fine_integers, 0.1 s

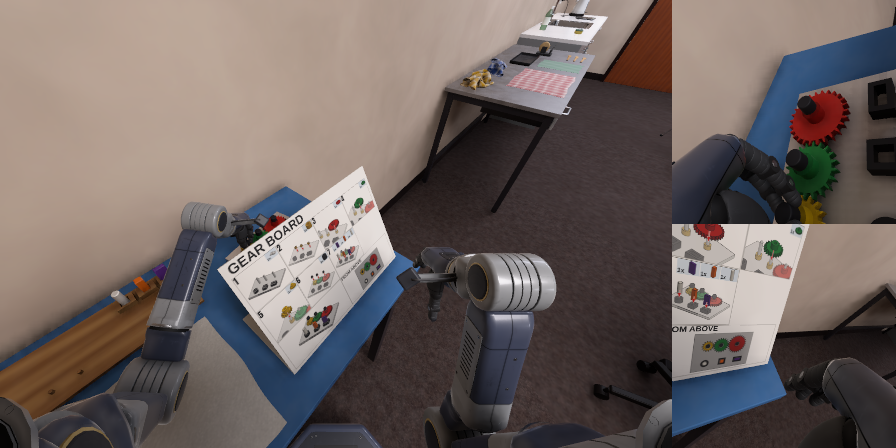R 386 -182 1010, 0 0 -100, 100 0 0, 96, tips 15 -12 123, 21 106 124, 4 106 125, -13 107 122, -28 104 102. L 591 260 906, -1 1 -100, -100 -8 1, 9, tips 15 -35 124, 24 -57 125, 6 -61 125, -10 -43 56, -22 -42 51. Base. Head 0 46. Camera 113 0 1478, 70 0 -72, 0 -100 0
38646,-18197,101035,-22209,-22213,17,9600,1495,-1203,12307,2111,10564,12424,395,10632,12533,-1254,10667,12163,-2815,10435,10224,59120,26001,90575,-23072,21268,218,911,1458,-3515,12435,2359,-5733,12479,574,-6119,12480,-1001,-4261,5640,-2189,-4162,5107,0,0,0,22,7993

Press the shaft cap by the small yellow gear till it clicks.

38671,-18185,101018,-22207,-22210,31,9600,1492,-1200,12307,2112,10562,12425,393,10631,12533,-1256,10666,12164,-2816,10434,10224,59095,26015,90015,-23094,21276,257,0,1658,-5963,11435,2179,-4826,12143,574,-4770,11830,-1001,-4359,5629,-2148,-4160,5102,-2,-2,3,27,7991
